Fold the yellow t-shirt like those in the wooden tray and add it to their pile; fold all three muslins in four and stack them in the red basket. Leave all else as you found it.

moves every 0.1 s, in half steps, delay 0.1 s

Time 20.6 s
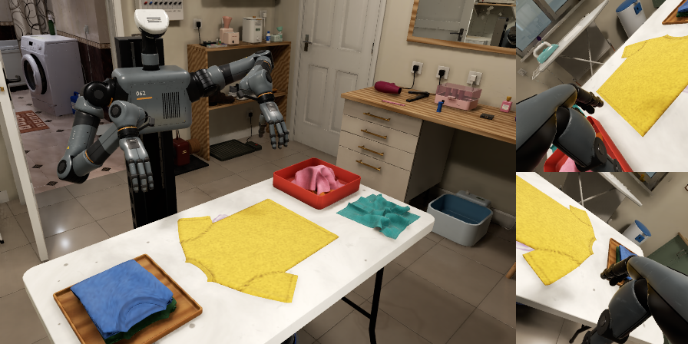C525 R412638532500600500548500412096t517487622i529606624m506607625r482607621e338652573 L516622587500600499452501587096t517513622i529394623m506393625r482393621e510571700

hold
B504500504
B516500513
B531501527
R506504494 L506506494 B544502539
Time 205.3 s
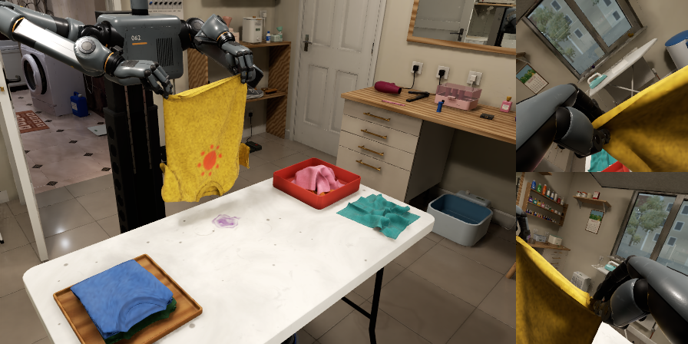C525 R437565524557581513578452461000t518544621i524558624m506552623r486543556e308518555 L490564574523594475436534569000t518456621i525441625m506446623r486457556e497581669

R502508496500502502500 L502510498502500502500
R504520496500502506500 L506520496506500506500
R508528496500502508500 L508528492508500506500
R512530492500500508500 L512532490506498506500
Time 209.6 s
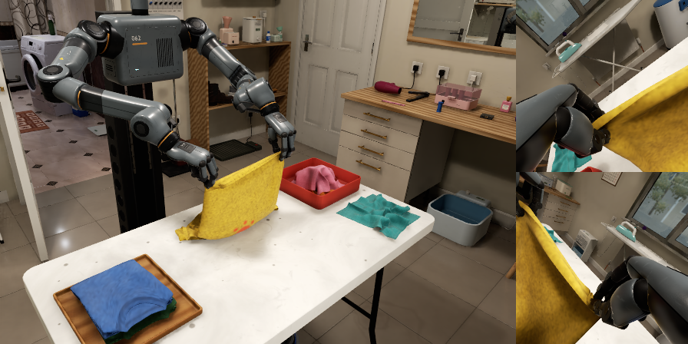C525 R470617490527596507590477464000t518544621i524558624m506553623r486543556e356564536 L523617540506600493432509573000t518456621i525441625m506446623r486457556e490581650

R494500506 L496500506 B504500500
R494500508 L494498508 B505500500
R492500508 L492498510 B506500500
R490500510 L490500510 B507500500
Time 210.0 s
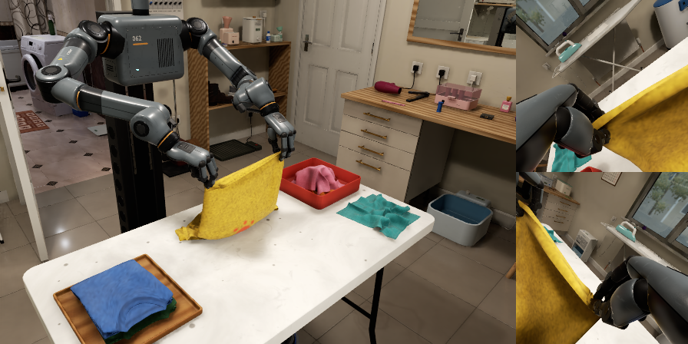C525 R470617490527596507590477464000t518544621i524558624m506553623r486543556e355564535 L523617540506600493432509573000t518456621i525441625m506446623r486457556e491582650

R488500512 L490502512 B508500500
R488500514 L490500512 B508500500
R486500514 L488498514 B509500500
R486500516 L484500516 B510500500
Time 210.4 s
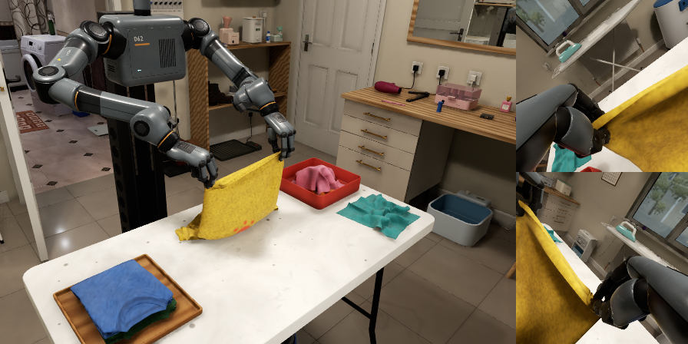C525 R469617490527596506590477464000t518544621i524558624m506553623r486543556e354564532 L523617540506600493432509573000t518456621i525441625m506446623r486457556e493584651

R486500518 L484500518 B512500500
R484498516 L486500518e506502518 B512500500
R482500518 L484502518 B513500500
R482500520 L482502520 B513500500
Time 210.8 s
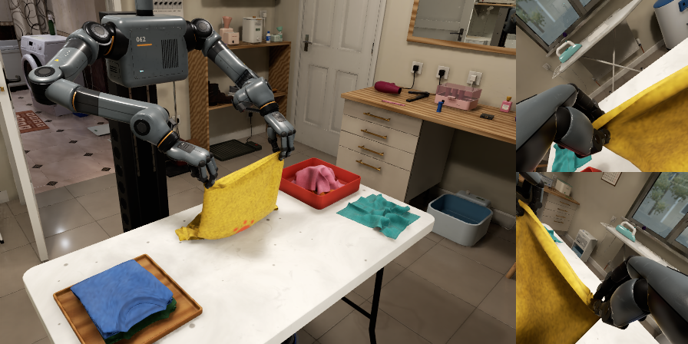C525 R469617490527596506590477464000t518544621i524558624m506553623r486543556e353564529 L523617540506600493432509573000t518456621i525441625m506446623r486457556e497585651

R480500522e476492502 L480498522 B514500500
R480500522 L480498522 B514500500
R480500522 L480500522 B515500500
R478500524 L480502524 B516500500
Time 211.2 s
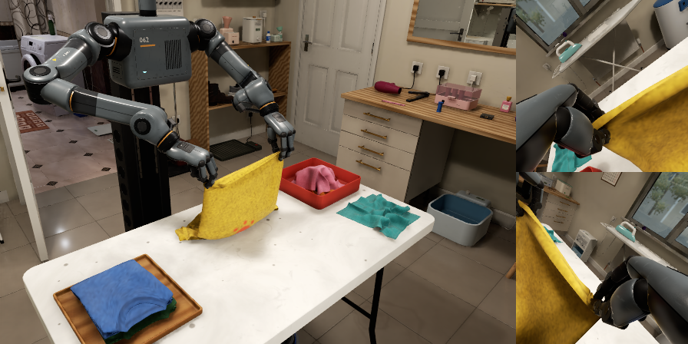C525 R469617490527596506590477464000t518544621i524558624m506553623r486543556e351563526 L523617540506600493432509573000t518456621i525441625m506446623r486457556e501587651

R478498524 L480500524 B516500500
R478500524 L480500524 B516500500
R478500526 L478498526 B517500500
R476500526 L476500526 B517500500
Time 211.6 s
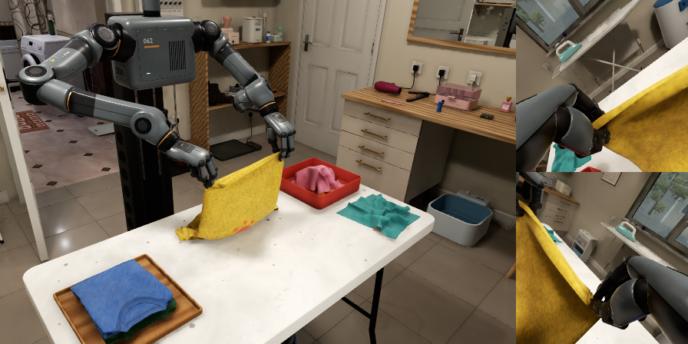C525 R469617490527596506590477464000t518544621i524558624m506553623r486543556e350563522 L523617540506600493432509573000t518456621i525441625m506446623r486457556e505589651

R478500526 L476500524 B517500500
R476500524 L476500526 B517500500
R476500526 L476500526 B517500500
R476500526 L476500528 B518500500
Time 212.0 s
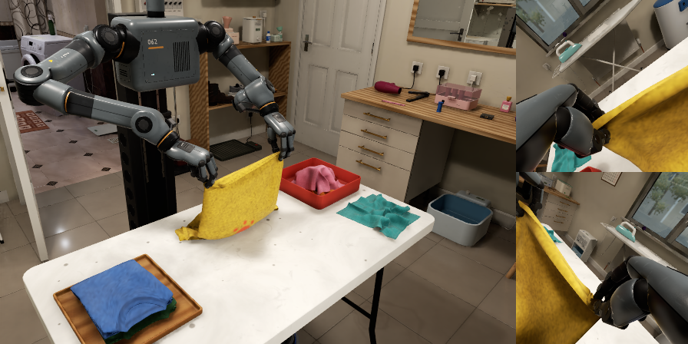C525 R469617490527596506590477464000t518544621i524558624m506553623r486543556e349562519 L523617540506600493432509573000t518456621i525441625m506446623r486457556e509592650

R476500526502500500500 L476500526 B518500500
R476500526 L478500526e502502520 B517500500
R478500526 L478500526 B517500500
R476500526 L476500526 B517500500
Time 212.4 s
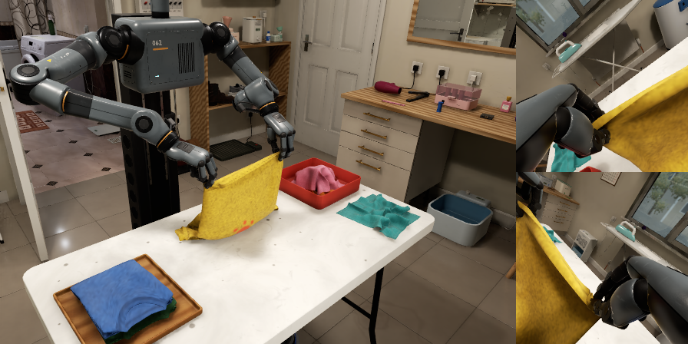C525 R469617490527596507590477464000t518544621i524558624m506553623r486543556e348560516 L523617540506600493432509573000t518456621i525441625m506446623r486457556e513593649

R476500526 L476500526 B517500500
R478500526 L478500524 B517500500
R478500524 L478500524 B516500500
R480500522 L480500524 B516500500
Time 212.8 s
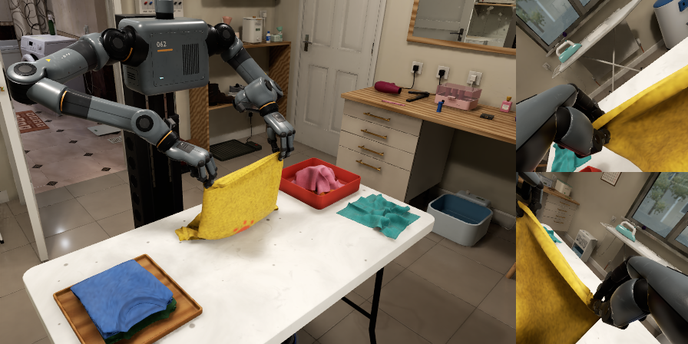C525 R469617490527596507590477464000t518544621i524558624m506553623r486543556e348559513 L523617540506600493432509573000t518456621i525441625m506446623r486457556e517594648

R480500524 L480500524 B515500500
R480498524 L480500522 B515500500
R480500520 L480500522 B514500500
R480500520 L480498520502500500500 B514500500
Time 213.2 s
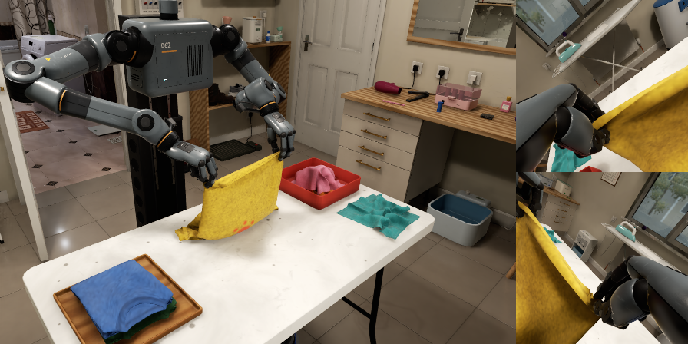C525 R469617490527596507590477464000t518544621i524558624m506553623r486543556e348557511 L523617540506600493432509573000t518456621i525441625m506446623r486457556e521596647

R482500520 L482500520 B513500500
R482500520 L484500520 B513500500
R484500518 L484500518 B512500500
R486500516 L486500516 B511500500
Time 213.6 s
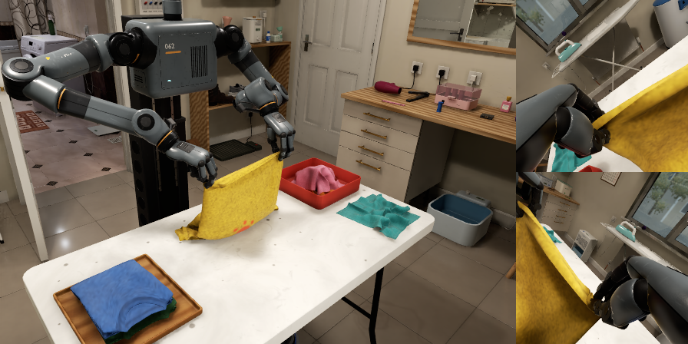C525 R469617490527596507590477464000t518544621i524558624m506553623r486543556e348555509 L523617540506600494432509573000t518456621i525441625m506446623r486457556e523597646

R486498514 L486500516e500496512 B510500500
R486498514 L488498514 B509500500
R488500514 L490500512 B508500500
R490500512 L490500512 B508500500
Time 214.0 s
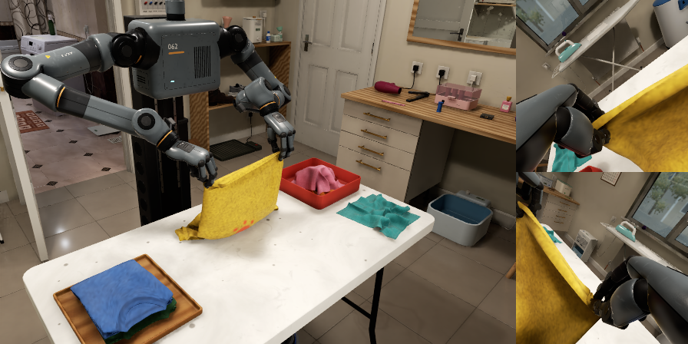C525 R469617490527596507590477464000t518544621i524558624m506553623r486543556e348553508 L523617540506600494432509573000t518456621i525441625m506446623r486457556e526596645

R492500510 L490500510 B507500500
R494500508 L492500508 B505500500
R494500506 L494500508 B504500500
R492500506 L494498508 B504500500
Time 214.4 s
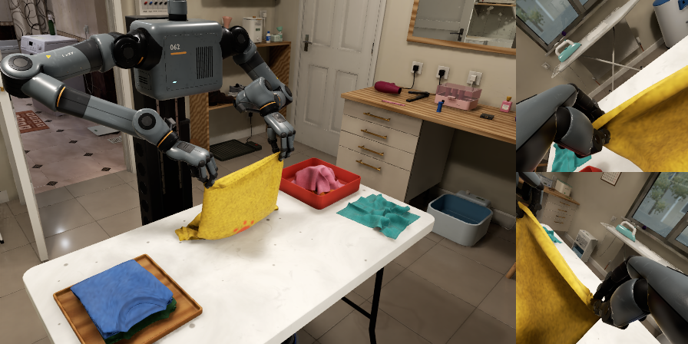C525 R469617490527596507590477464000t518544621i524558624m506553623r486543556e349553507 L523617540506600494432509573000t518456621i525441625m506446623r486457556e527597645

R494500506 B503500500
L498500502
hold
hold
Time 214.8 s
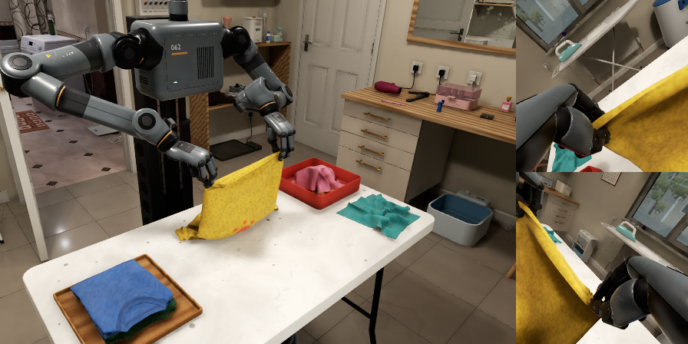C525 R469617490527596507590477464000t518544621i524558624m506553623r486543556e349552507 L523617540506600494432509573000t518456621i525441625m506446623r486457556e528597645

hold
hold
hold
hold
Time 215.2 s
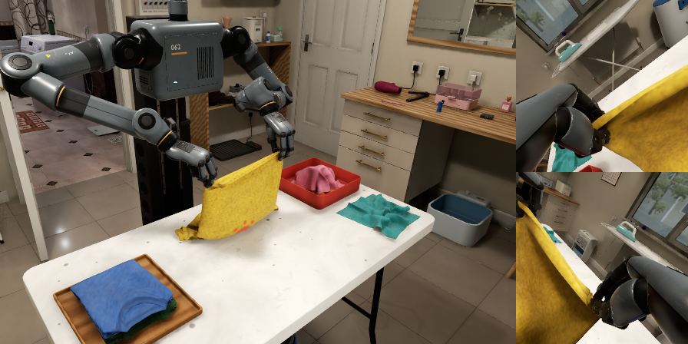C525 R469617490527596507590477464000t518544621i524558624m506553623r486543556e349552507 L522617540506600494432509573000t518456621i525441625m506446623r486457556e528597645

hold
hold
hold
hold
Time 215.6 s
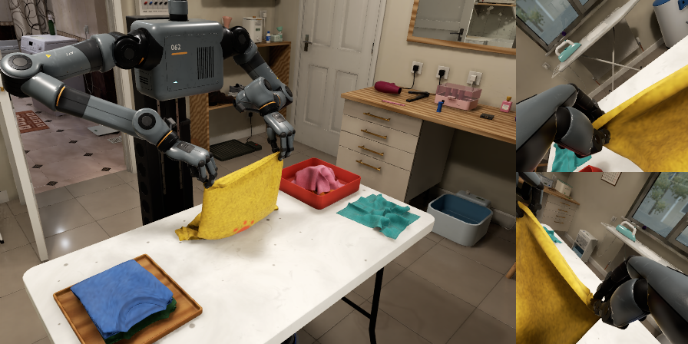C525 R469617490527596507590477464000t518544621i524558624m506553623r486543556e349552507 L522617540506600494432509573000t518456621i525441625m506446623r486457556e528597645

hold
hold
R514518486500500504500 L514518486502500502500
R528534470500498506500 L528536470504500504500
R537542465502498508500 L535544463506500506500
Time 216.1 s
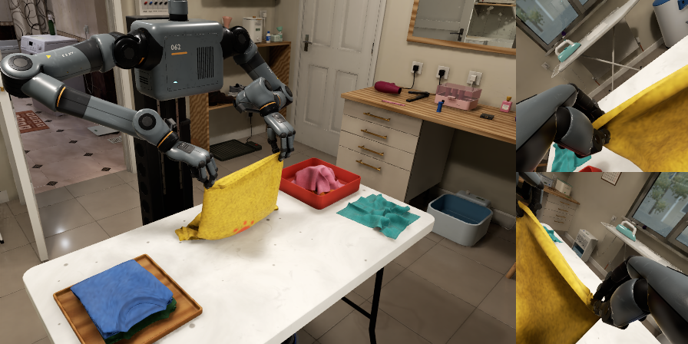C525 R470619489526596507591478464000t518544621i524558624m506553623r486543556e350554506 L523618539506600494432508573000t518456621i525441625m506446623r486457556e528597644

R535544463502498508500 L535544463506500506500
R533542467500498506500 L535542465504500506500
R533540467500498506500 L533540467504500504500
R533540467500498508500 L533540467504500504500
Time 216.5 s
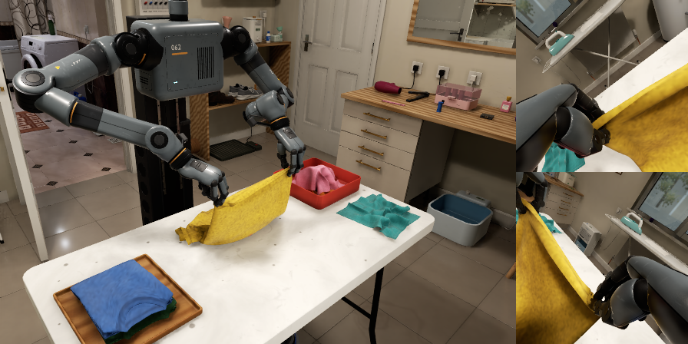C525 R478628481520598508592484465000t518544621i524558624m506553623r486543556e360562500 L531628531501600499432502573000t518456621i525441624m506446623r486457556e528597638

R533540465500498508500 L535542465504500506500
R535542465500498508500 L537542463506500506500
R535542467500498508500 L535542465506498504500e507492462
R533540467500500506500 L533540465504500504500
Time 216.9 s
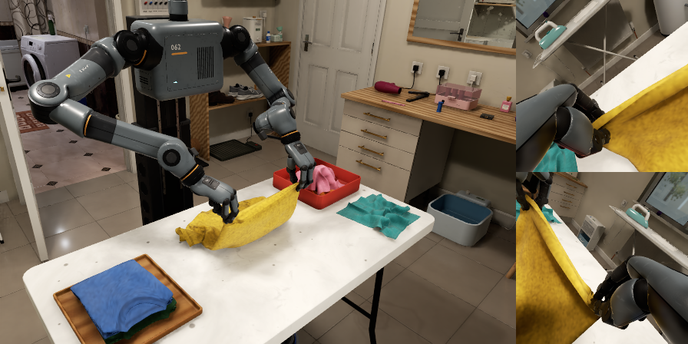C525 R485637474515599509594489467000t518544621i524558624m506553623r486543556e371568496 L538637524497600504432495573000t518456621i525441624m506446623r486457556e529597631

R528536468500500506500 L530538468504500504500
R518522480 L518524480502500504500
R508508492
hold
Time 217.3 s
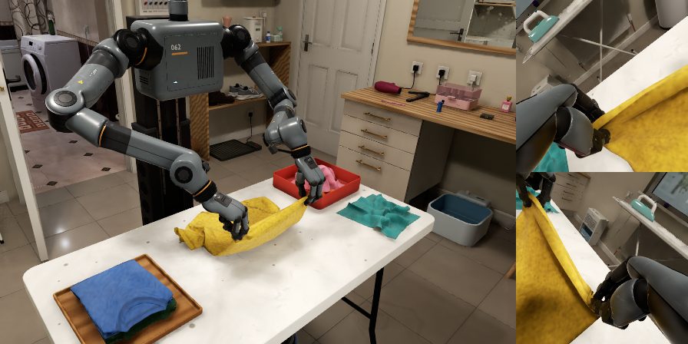C525 R491645467510599510594494467000t518544621i524558624m506553623r486543556e380571494 L544645517494600507432491573000t518456621i525441624m506446623r486457556e529596623

hold
R498498500 L500500502
hold
L502502500
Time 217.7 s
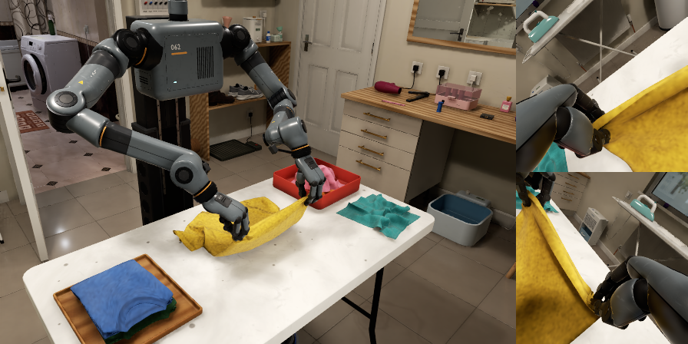C525 R491645467510599510594493467000t518544621i524558624m506553623r486543556e380572494 L544645517494600506432491573000t518456621i525441624m506446623r486457556e529596623

hold
hold
hold
L502500500
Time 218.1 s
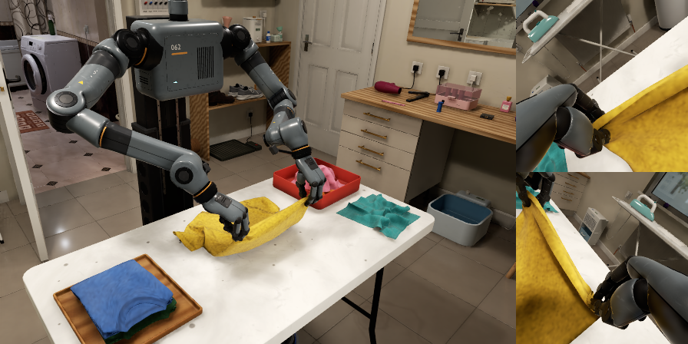C525 R491645467510599510594493467000t518544621i524558624m506553623r486543556e380572494 L544645517494600506432491573000t518456621i525441624m506446623r486457556e529596623

hold
hold
hold
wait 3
R500498500e498500496 Le502508500
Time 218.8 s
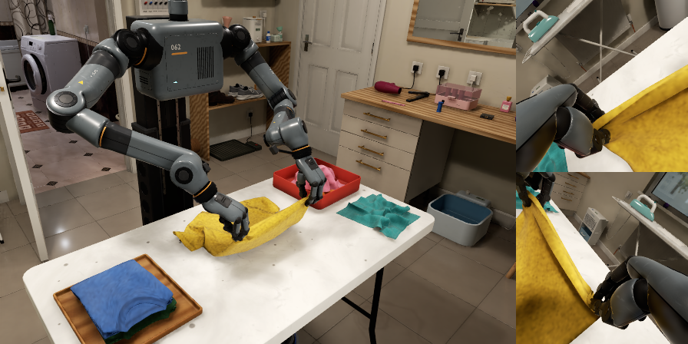C525 R491645467510599510594493467000t518544621i524558624m506553623r486543556e380572494 L544645517494600506432491573000t518456621i525441624m506446623r486457556e529596623

Re496504496 L500498500e504512500
Re496508496 Le506516500
Re496510496 Le506516500
Re494512496 Le506520500
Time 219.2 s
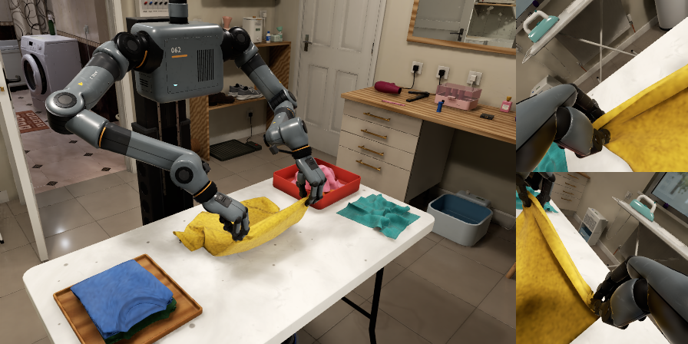C525 R491644467511599509594493467000t518544621i524558624m506553623r486543556e380573493 L544645517494600506432491573000t518456621i525441624m506446623r486457556e530598623

Re494514496 Le506522498
Re494516496 Le506526498
Re494516494 Le508528498
Re494516494 Le510530496
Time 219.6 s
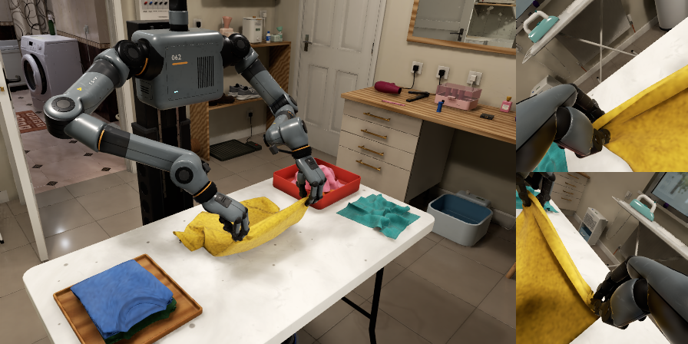C525 R491645467511599509594493467000t518544621i524558624m506553623r486543556e379576493 L544645517494600506432491573000t518456621i525441624m506446623r486457556e531603623

Re494518494 Le510530496
Re494520496 Le508532494
Re494520496 L498498500e508532494
Re496520496 Le508532494
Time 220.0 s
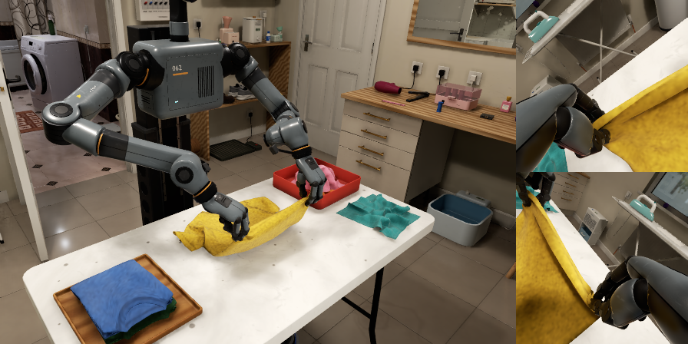C525 R491645467510599509594493467000t518544621i524558624m506553623r486543556e377580492 L544645517494600506432491573000t518456621i525441624m506446623r486457556e533609622

Re496520496 Le508530492
Re496520496 Le508530492
Re496520496 Le508530492
Re496520496 Le508530492
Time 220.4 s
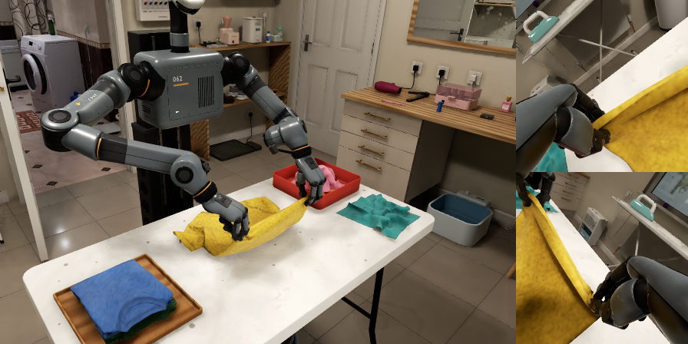C525 R491644467511599509594493467000t518544621i524558624m506553623r486543556e376584491 L544645517494600506432491573000t518456621i525441624m506446623r486457556e535616621

Re496522496 Le508530490
R500500500e498522498 Le508530490
Re498522498 Le508530490
Re498522498 L500500500e508530488
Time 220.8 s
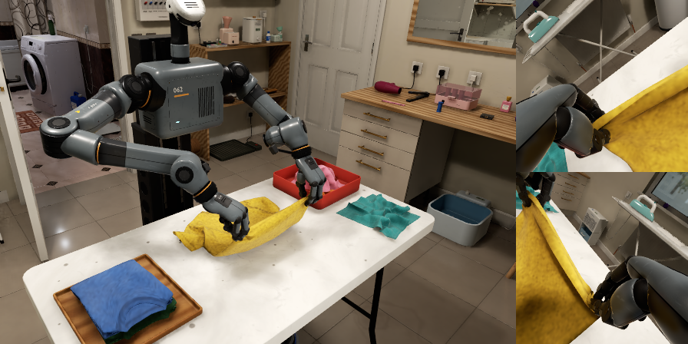C525 R491644467511599509594493467000t518544621i524558624m506553623r486543556e375589490 L544645517494600506432491573000t518456621i525441624m506446623r486457556e536623619

R500500500e498524498 Le508530488
Re500522498 Le506526488
Re500518498 Le504520490
Re500514498 L500500500e504516492
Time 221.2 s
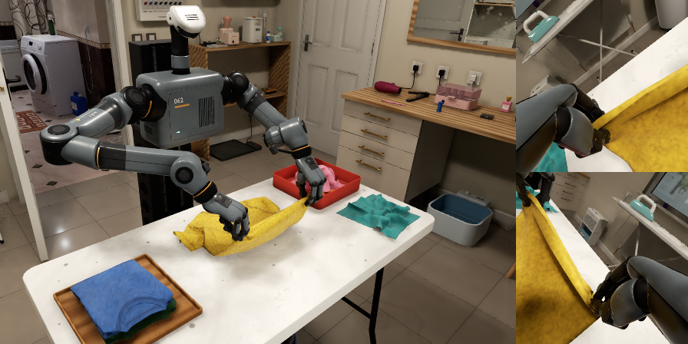C525 R491644467511599509594493467000t518544621i524558624m506553623r486543556e374594490 L544645517494600506432491573000t518456621i525441624m506446623r486457556e538629617

Re500512498 Le504514494
R500502500
Re500508500 Le502508498
R498502500 L500502500
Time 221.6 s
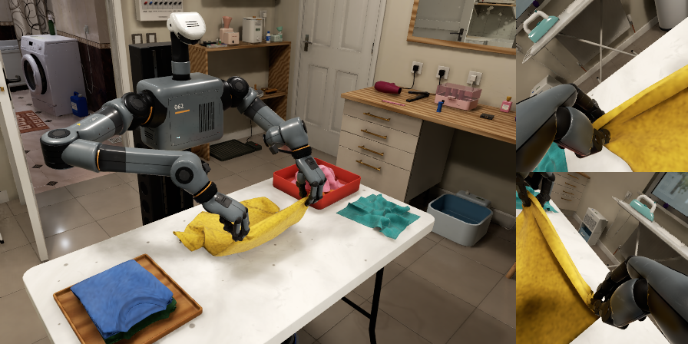C525 R491644467511599510594493467000t518544621i524558624m506553623r486543556e374596490 L544645517494600506432491573000t518456621i525441624m506446623r486457556e539632615

hold
hold
hold
hold
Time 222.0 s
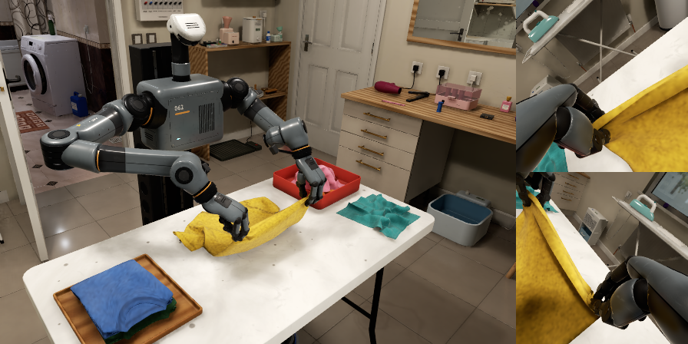C525 R491645467511599510594493467000t518544621i524558624m506553623r486543556e374597490 L544645517494600506432491573000t518456621i525441624m506446623r486457556e539632615

hold
R500500500
R502502498500500502500 L502502498
R514518486502498504500 L512518486504500502500
R526534472504496508500 L524534474506500506500
R533542467504496510500 L532542469508500508500
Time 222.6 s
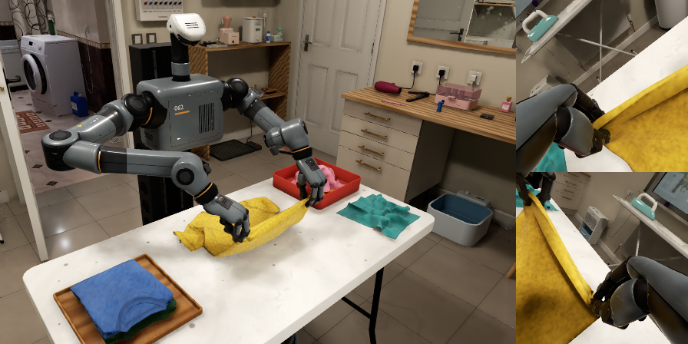C525 R492646466509599510594495468000t518544621i524558624m506553623r486543556e376598489 L545646516493599507432490573000t518456621i525441624m506446623r486457556e539632614

R531542466504498508500 L533542467508500508500
R528538470502498508500 L528536470508500506500
R526536472502498508500 L524534472508500506500
R526534472504498508500 L526532472508500506500
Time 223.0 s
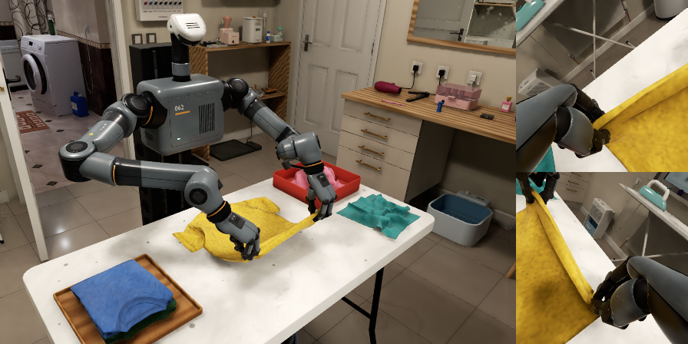C525 R498655459502599514595502470000t518544621i524558624m506553623r486543556e388604487 L551655509487598514433481572000t518456621i525441624m506446623r486457556e538630608

R526532472504498508500 L526532472508500506500
R524530474502498506500 L524530474506500506500
R520528476502500504500 L522528476504500506500
R520526478502500504500 L522526478504500506500
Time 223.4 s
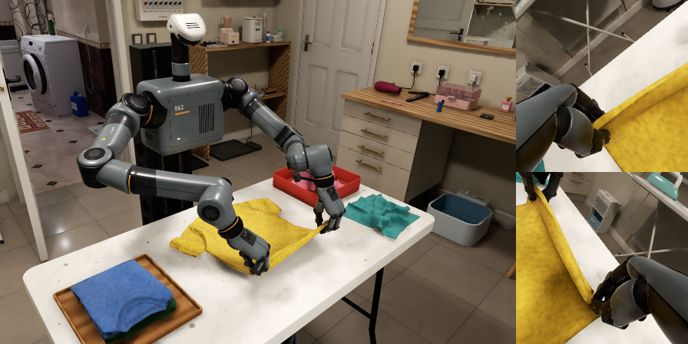C525 R503662454496598517595509472000t518544621i524558624m506553623r486543556e399608486 L556662504482596520434473570000t518456621i525441624m506446623r486457556e536627600

R520524478502500504500 L520526478506500504500
R520522478502500502500 L520524478504498504500
R518522478502500502500 L520522480504498504500
R516520480502500504500 L518520482506500504500
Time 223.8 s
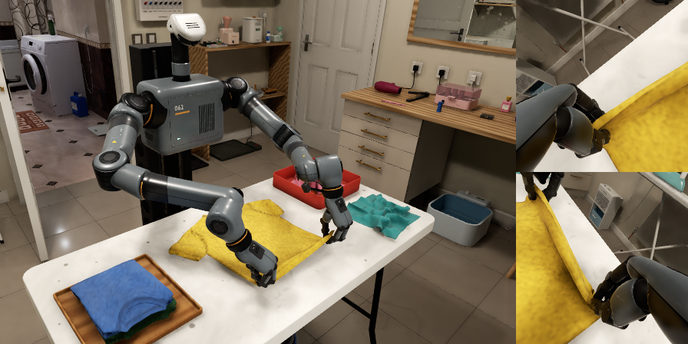C525 R508668449494598519595512472000t518544621i524558624m506553623r486543556e408610487 L561668499478594524435467569000t518456621i525441624m506446623r486457556e533623592

R516516484502500504500 L516516482504500504500
R510510490 L510510490502500502500
hold
hold
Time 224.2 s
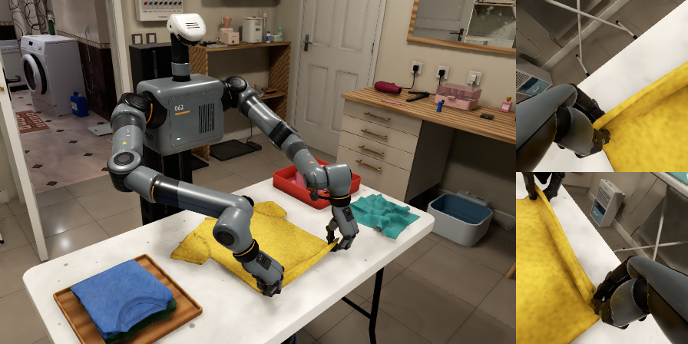C525 R511671446491597521595515472000t518544621i524558624m506553623r486543556e417611488 L564671496475593527437463568000t518456621i525441624m506446623r486457556e530618585

hold
hold
hold
hold
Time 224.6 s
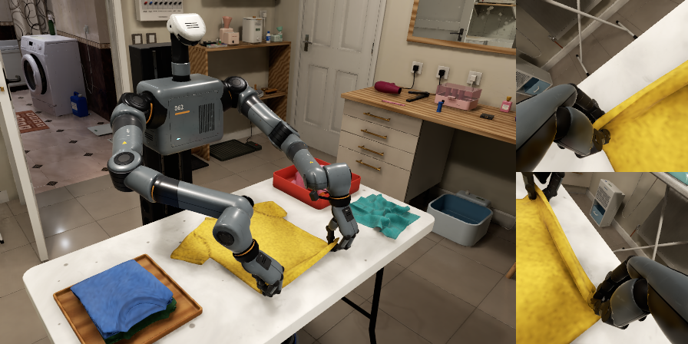C525 R511671446491597521595514472000t518544621i524558624m506553623r486543556e416611488 L564671496475593527436463568000t518456621i525441624m506446623r486457556e530618585

L500498500
hold
hold
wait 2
Rt501511496i499491497r500500501 Lt501491497i499509497m500504498
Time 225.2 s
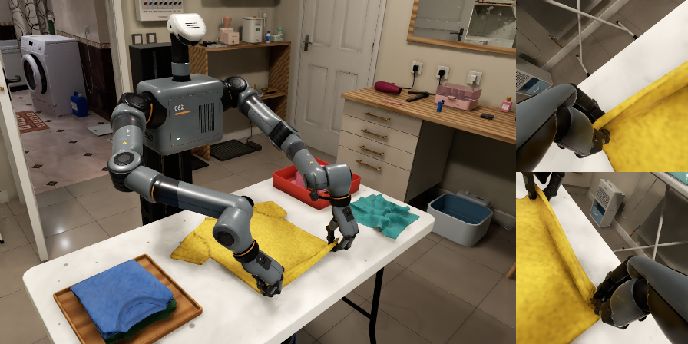C525 R511671446491597521595514472000t518544621i524558624m506553623r486543556e416611488 L564671496475593527436463568000t518456621i525441624m506446623r486457556e530618585

R500500498498502500500t500502499i500495499m500500499r500499504 L500498500498500498500t501492497i499508497
Rt499493502i500501500m500505501r500497507 L502498500496500496500t500496499i500506498m500502499r500501503
R502500498498502500500t498490502i500502500m500507501r500499506 L502498500496500496500t499505501i500501499m500497501r500501505
R504498496t498486502i500505500m500509501r500500506 L504500498496500498500t499511502i500497500m500493501r500503507
R504498496498502500500t499492501i500503500m500505500r500500504 L504500496496500498500t499511502i500497500m500494501r500501506
